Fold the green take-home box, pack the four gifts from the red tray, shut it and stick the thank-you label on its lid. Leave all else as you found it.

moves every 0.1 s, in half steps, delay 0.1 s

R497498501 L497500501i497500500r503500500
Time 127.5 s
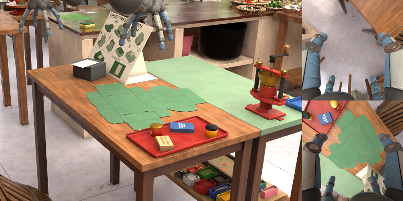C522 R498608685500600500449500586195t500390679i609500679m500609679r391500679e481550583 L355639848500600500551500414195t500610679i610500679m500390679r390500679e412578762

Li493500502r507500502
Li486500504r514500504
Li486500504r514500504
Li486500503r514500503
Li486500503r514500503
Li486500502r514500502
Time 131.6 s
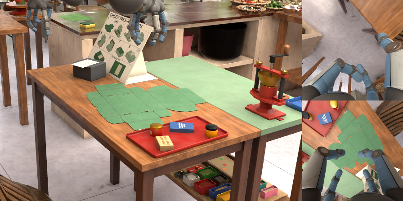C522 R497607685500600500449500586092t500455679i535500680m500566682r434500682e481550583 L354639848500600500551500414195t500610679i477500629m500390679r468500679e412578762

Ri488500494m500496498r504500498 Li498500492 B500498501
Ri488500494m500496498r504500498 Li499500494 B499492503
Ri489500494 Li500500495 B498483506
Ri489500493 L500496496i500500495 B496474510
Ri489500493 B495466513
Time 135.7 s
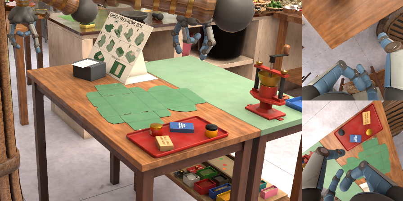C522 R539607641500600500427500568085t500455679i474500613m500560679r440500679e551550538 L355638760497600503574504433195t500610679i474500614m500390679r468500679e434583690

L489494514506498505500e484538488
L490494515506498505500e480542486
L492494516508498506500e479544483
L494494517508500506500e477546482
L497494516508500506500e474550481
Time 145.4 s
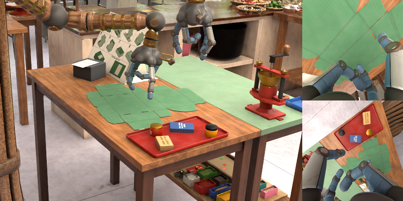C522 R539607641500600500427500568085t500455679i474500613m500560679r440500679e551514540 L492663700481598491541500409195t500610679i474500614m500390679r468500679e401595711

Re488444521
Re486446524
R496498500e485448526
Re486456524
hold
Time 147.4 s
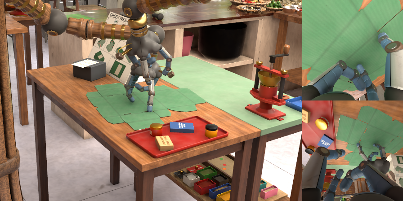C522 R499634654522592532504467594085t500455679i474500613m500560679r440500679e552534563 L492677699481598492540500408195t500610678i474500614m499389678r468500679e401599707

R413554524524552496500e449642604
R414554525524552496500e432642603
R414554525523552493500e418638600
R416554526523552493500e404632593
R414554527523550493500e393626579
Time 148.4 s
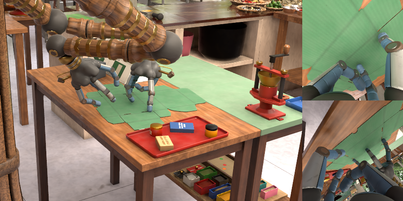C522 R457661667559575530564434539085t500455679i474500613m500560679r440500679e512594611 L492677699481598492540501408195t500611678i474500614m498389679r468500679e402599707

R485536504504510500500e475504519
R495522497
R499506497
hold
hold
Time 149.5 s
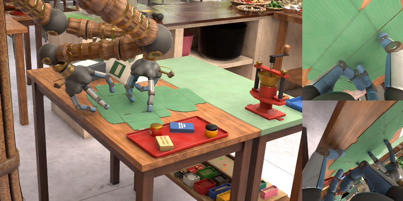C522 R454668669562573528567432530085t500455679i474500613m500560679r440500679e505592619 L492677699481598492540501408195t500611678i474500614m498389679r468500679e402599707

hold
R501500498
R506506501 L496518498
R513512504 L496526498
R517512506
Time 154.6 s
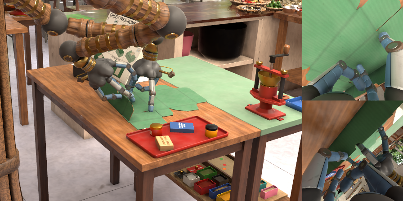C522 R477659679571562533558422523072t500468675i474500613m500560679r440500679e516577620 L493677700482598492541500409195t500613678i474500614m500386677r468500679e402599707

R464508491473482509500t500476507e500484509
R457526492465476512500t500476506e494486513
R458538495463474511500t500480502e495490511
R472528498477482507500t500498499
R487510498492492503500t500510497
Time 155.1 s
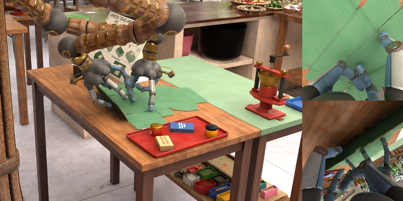C522 R469663678562573529558433546096t500443682i474500613m500560679r440500679e515574622 L493677700482598492541500409195t500613678i474500614m500386677r468500679e402599707

Rt500515497
Rt500511498
hold
Le505486509
Le508466524
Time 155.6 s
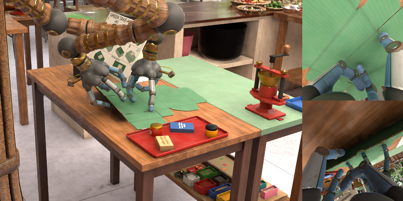C522 R467666677558576527557437554086t500454679i474500613m500560679r440500679e515574622 L493677700482598492541500409195t500613678i474500614m500386677r468500679e402599707

Le511456528
Le513454524
Le517454519
Le518454518
Le522452515
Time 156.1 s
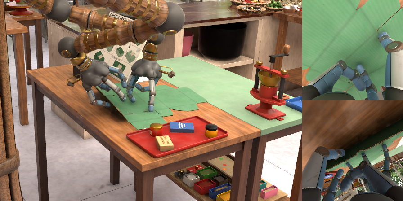C522 R467666677558576527557437554085t500455679i474500613m500560679r440500679e515574622 L493677700482598492541500409195t500612678i474500614m500385677r468500679e404586715

Le523452511
Le526454506
Le528454502
Le530454499
Le531458495
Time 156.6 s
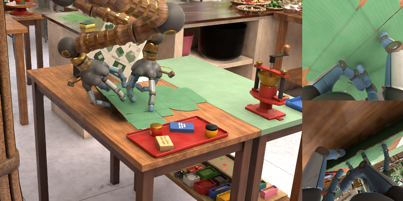C522 R467666677558576527557437554085t500455679i474500613m500560679r440500679e515574622 L493677700482598492541500409195t500612678i474500614m499385677r468500679e410570720

Le533460492
Le534458490
Le536460486
Le536464482
Le537468478
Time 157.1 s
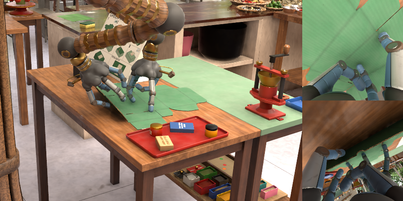C522 R467666677558576527557437554085t500455679i474500613m500560679r440500679e515574622 L493677700482598492541500409195t500612678i474500614m499385677r468500679e418554720

Le529484481
hold
hold
L490522497
L494510499498498504500e497524496
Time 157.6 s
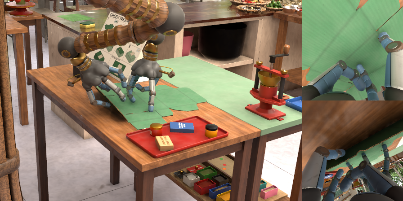C522 R467666677558576527557437554085t500455679i474500613m500560679r440500679e515574622 L493677700482598492541500409195t500612678i474500614m499385677r468500679e422546718

L502496505497496505500e497530496
L520486514496496509500e513532482
L537480520495498511500m500501501e538534463
L547486518497500512500m500501501
L549498517497500510500m500501500
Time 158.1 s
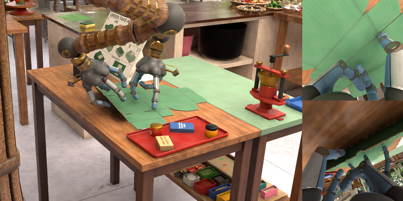C522 R467666678558576527557438554085t500455679i474500613m500560679r440500679e515574622 L497675703476596488543500410195t500610679i474500614m499389679r468500679e425552714

R503500499499500502500 L543508517497500507500
R511500505496500509500 L526516510497500505500
R519502511494500513500 L509522504500500504500
R520508510 L500522500
R516512508t500502500 L496520498
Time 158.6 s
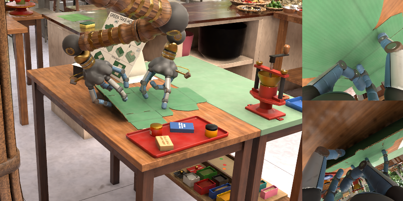C522 R469666679554580525560442555085t500454679i474500613m500560679r440500679e518573620 L507677707469594485543500410195t500610679i474500614m498389679r468500679e437563699

R513498506t500503499e509490495 L494520499
R513474506t500504499e514478498
R516448508t500505498e520466496
R522430510499500502500t500505498e526456493
R530422517t500505499e530450488 L493520497
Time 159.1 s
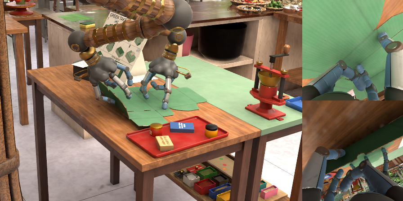C522 R472662680553581525560443556085t500455679i474500613m500560679r440500679e521569618 L507677707469594485542500409195t500611678i474500614m495389678r468500679e438564697

R540422519497500505500e537446478
R550426524495502511500t500504500e543446467
R559432529493502514500t500502500e545450457
R563442531492500516500t500501500e542456456
R563454531492500516500t500499499e535464459
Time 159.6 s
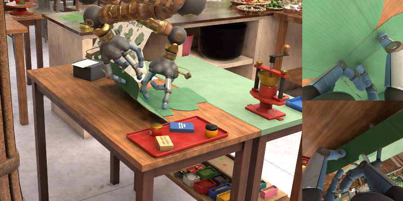C522 R482644685548585522564449557083t500457679i474500613m500560679r440500679e531555611 L507677707469594485542500409195t500611678i474500614m495389678r468500679e438564697

R552468525494500513500t500498499e524478469
R540478519497500507500t500498499e514488480
R523488511498500504500t500500499e507492490
R501500503t500503499
R461518483504500491500t500506500
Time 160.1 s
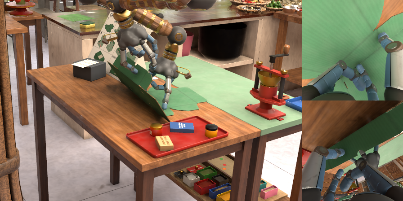C522 R495635691537591517570460559087t500453678i474500613m500560679r440500679e537549604 L507677707469594485542500409195t500611678i474500614m495389678r468500679e438564697

R428538465509500482500t500509500e469528541
R415554461511498477500t500508500e456540554
R420564463510500478500t500505500e449552555
R433570469508500484500t500499501e449558546
R447560476504500491500t500492501e457548533 L493518497
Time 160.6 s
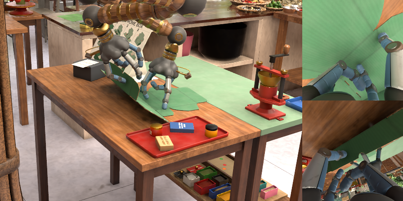C522 R481644684548585523564448557079t500461678i474500613m500560679r440500679e529558614 L507677707469594485542500409195t500611678i474500614m495389678r468500679e438564697

R460528481502500496500t500487501e472528520 L495512497501500498500
R469492482t500489500e485508513 L493500497503500495500
R470464483t500498500e495490511 L487482494506498492500
R470450483498498499500t500504499e493460523 L482460491506500487500m503501501
R474448481495492497500t500505500e492436530 L475440488507500486500e454424567
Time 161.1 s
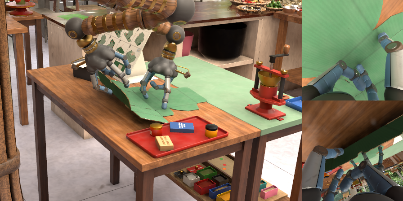C522 R469650679553581525561443555090t500449679i474500613m500560679r440500679e522564620 L506676707472595487543500410195t500610679i474500614m499390679r468500679e434560703

R479452474489486495500t500504500e494428526 L468430484507500486500e451418563
R486468478491488496500t500502500e496446518 L473446487503500490500e465446541
R496486489e499476506 L486476493
hold
L501502498
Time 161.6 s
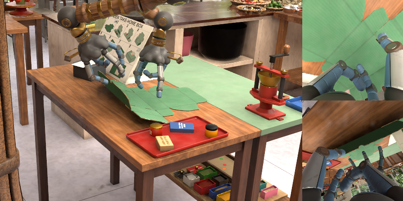C522 R464640674553581526554444563085t500455679i474500613m500560679r440500679e520550626 L501663704482598492542500409195t500610679i474500614m499390679r468500679e423542717

L501500498500500500500
L497498496
R495498497
R493500497
hold
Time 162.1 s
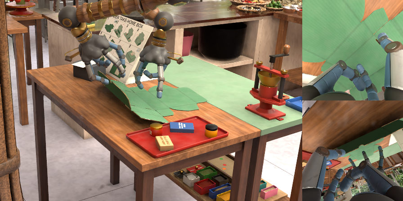C522 R465640674553581525554445563085t500455679i474500613m500560679r440500679e520550626 L501663704481598491542500409195t500610679i474500614m499390679r468500679e423542717

R499500497
hold
hold
Lt500512495m501493496r494500499
Lt500520490m501491496
Lt500519490m501490495
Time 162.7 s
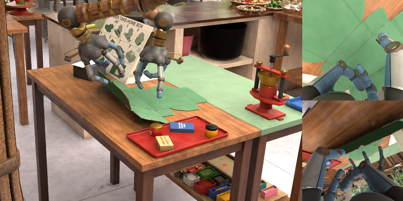C522 R464640674553581525554445563085t500455679i474500613m500560679r440500679e520550626 L501663704481598491542500409195t500613678i474500614m499389679r467500679e423542717

Lt500519488m500490494r493500500
Lt500518487m500491495r492500500
Lt500516487m500491494r492500500
Lt500512489m500490494r491500501
Lm500492494r491500501
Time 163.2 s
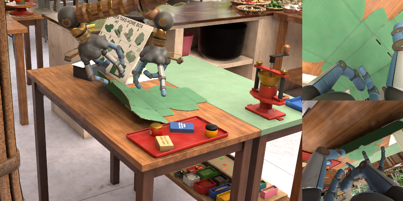C522 R464640674553581525554445563085t500455679i474500613m500560679r440500679e520550626 L501663704481598491542500409195t500644658i474500614m500374671r456500678e423542717

Lt500504497m500491494r492500501
Lm500492494
Lm500494495r497500500
Lt500498502
hold
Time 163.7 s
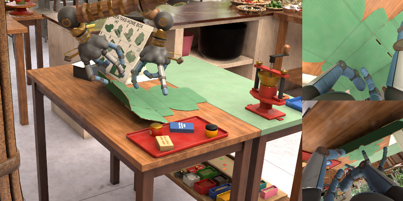C522 R464640674553581525554445563085t500455679i474500613m500560679r440500679e520550626 L501663704481598491542500409195t500652652i474500614m500361662r446500679e423542717

hold
Lt500500499
L499496497
Lt500501499
L499498497t500503498
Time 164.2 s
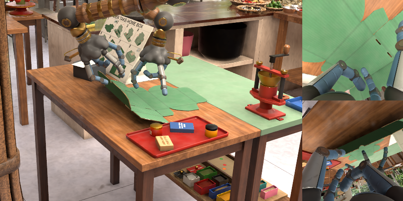C522 R464640674553581525554445563085t500455679i474500613m500560679r440500679e520550626 L501663704481598491542500409195t500648655i474500614m500361661r446500679e423542717

hold
Lt500499500
L490492502500508491500t500498502
L474482507499522475500t500499501
R512498499499496506500 L460474514499534462500t500501499
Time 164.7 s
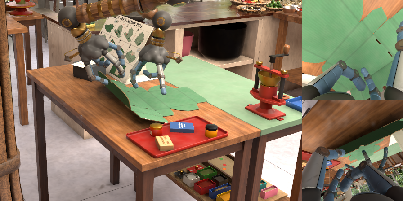C522 R465640674553581525555445563085t500455679i474500613m500560679r440500679e520550626 L500663705486599492538498408195t500650653i474500614m500361661r446500679e422541719

R542498500497486516500 L453470515497538456500
R572496502496480527500e597442392 L456470512496536458500e385478562
R587496500495476533500e602432367 L464474509496532462500e395488547
R591496500496476536500e594444352 L468478507499530466500
R592498503495474538500e577462351 L464484509499530466500
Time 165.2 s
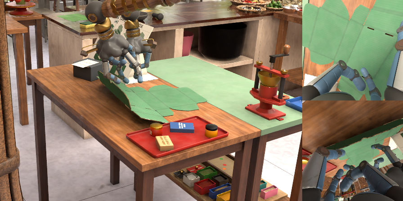C522 R476640675535589528554456572083t500455679i474500613m502558678r440500679e536540607 L491656708517598489506488401195t500651652i474500614m500361661r445500679e393532736

R611506510492478539500m491512503 L454482504496536462500
R614510518491482540500m492512505e544484377 L448480501494542457500
R582504518491480540500m494511503e525492417 L458484513495536460500
R573498515494480535500m493507502e515504443 L464496514496530467500
R572500517498480528500m492508502e509522458 L467500513497528470500
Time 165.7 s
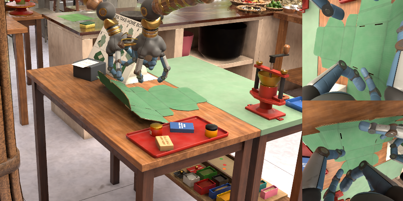C522 R501641677493596527545479587079t500455679i474500613m505554677r440500679e550533574 L482652712544587479473490404195t500651652i474500614m500361661r445500679e365537742

R575504519503476521500m497504501e506544465 L466502510497528470500
R575506519508474515500e503554470 L465502512496528467500
R575510519510474512500e499560484 L465504512498528468500
R572512522511472510500e495562497 L466506510498528468500
R573512524514472507500e492562507 L468510511498528468500
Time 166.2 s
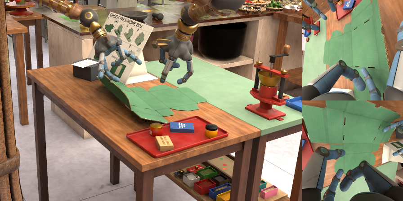C522 R521642683471592527528481594085t500455679i474500613m500560679r440500679e551543565 L474652715559572464448500415195t500651652i474500614m500361661r445500679e337560739

R578518527522470495500e491558505 L478530509499522475500
R584524532533468483500e491554496 L488550507498512486500
R587528536541468475500e489560490 L500552504498506495500
R586532538543468476500e484568492 L507546503
R580534546543468476500e478576509 L511534501502500501500
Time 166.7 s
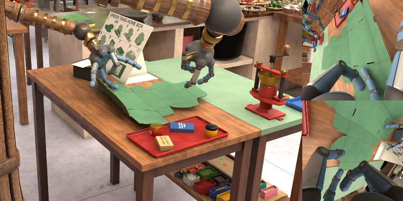C522 R541647691469586539500459591085t500455679i474500613m500560679r440500679e549558563 L470661717564561453437508423195t500651652i474500614m500361661r445500679e328584728

R572540553541470475500e471578528 L508528502
R554540553533476478500 L505522503
R535534548524484483500 L504520502r496500501
R516520530514492489500 L504518497r488497502
L504514495r487495503
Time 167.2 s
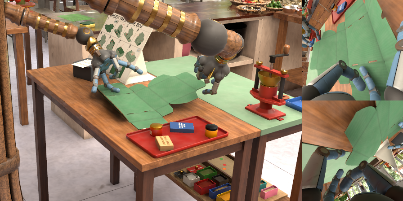C522 R559658706471576558468435569085t500455679i474500613m500560679r440500679e542576570 L471667719563563455437508423195t500651652i474500614m500361661r456502677e331587727

Lr487492503
R498500499 Lr487491503
R499502502
R492514521 Lr487495503
R487524540 Lr487498503
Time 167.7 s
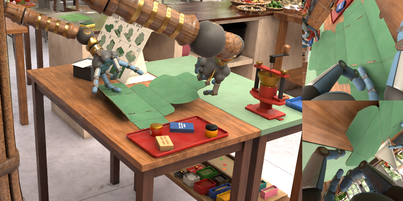C522 R559659707472576559467434568085t500455679i474500613m500560679r440500679e541578571 L472668719563564455437508423195t500651652i474500614m500361661r457497677e332586727

R480520546 Lr487500503
R481504540e487496545 Lr487503503
R481474520 L503508495r487505503
R485446499 Lr487505503
R481430489 Lr487505503
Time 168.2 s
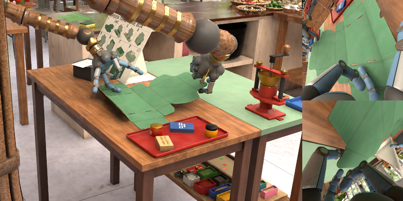C522 R555659716472576559467435568085t500455679i474500613m500560679r440500679e539578580 L472668719563564455437508423195t500651652i474500614m500361661r459500677e332586727

R478428485e523462476 Lr487504503
R472436484e521462479 Lr487503503
R471442486e517468479 Lr487502503
R469446485t500501500e514474480
R468446484t500501499e513472482 Lr487501503
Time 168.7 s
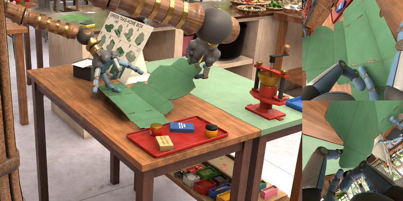C522 R548642713473576559467435568085t500455679i474500613m500560679r440500679e545568571 L472668719563563455437509423195t500651652i474500614m500361661r458501677e332587727

R458438477t500502499e515466474 Lr487500503
R443430470e516460468
R433430465e516454463 Lr487499503
R427438462e513458469
R423448462t500500501e510462469
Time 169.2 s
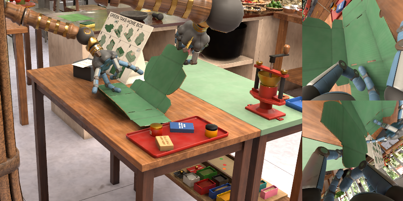C522 R534624706473576560467435568084t500456678i474500613m500560679r440500679e550556561 L472668719563563455437508423195t500651652i474500614m500361661r458499678e332587727

R424456461t500499501e508466475 Lr487501503
R419464461e506470478 Lr487502503
R419472461e504476482
R424482463t500501499e503482484 L503510495497508496500r487503503
R436488467e502486492 L503512493497516496500
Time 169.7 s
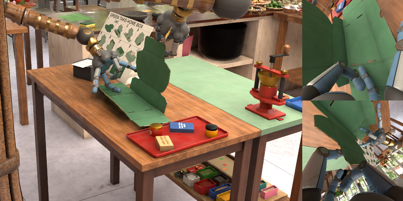C522 R514615696473576559467435568086t500455679i474500613m500560679r440500679e552546553 L472668719563563455437508423195t500651652i474500614m500361661r458500678e332587727

R452494475t500502498 L502512492497524496500
R469498482 L501510489497530496500r487499503
R484500492t500502499 L500510491498532499500r487496503
Rt500501500 L500510491498534499500r487491503
Rt500501501 L499510493499534497500e565504503
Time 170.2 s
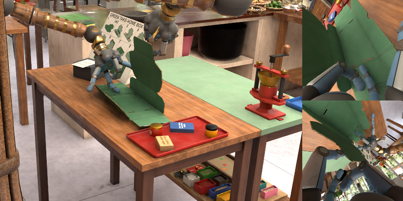C522 R503614691472576559467434568084t500457678i474500613m500560679r440500679e553543551 L471668718549565442420508441195t500651652i474500614m500361661r459504678e341587729

Rt500500502 L499508493499532497500r487491503e564500502
Rt500499502 L500508496497522496500r487491503e547506499
Rt500498502 Lr487491503
Rt500497501 L502506496497504496500
Rt500498500 Lr487491503
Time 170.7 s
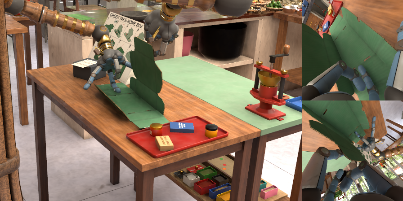C522 R503614691472576559467434568085t500455680i474500613m500560679r440500679e553544551 L470669717538566435411508456195t500651652i474500614m500361661r461500678e351585730

Rt500499498
Rt500501496 Lr488495503
Rt500502496 Lr488497502
R501500498t500504497 Lr489499502
Rt500505499 Lr489501502
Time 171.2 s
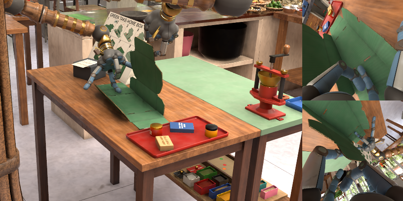C522 R503614691472576559467434568086t500455676i474500613m500560679r440500679e553543551 L470669717538566435410508456195t500651652i474500614m500361661r461498678e351585730

Rt500506502 Lr489502502
Rt500504504 Lr488502503
Rt500503504 Lr488502503
Rt500497504 Lt500483515m500509507
Rt500492502 Lt500477518m500511507r487500503
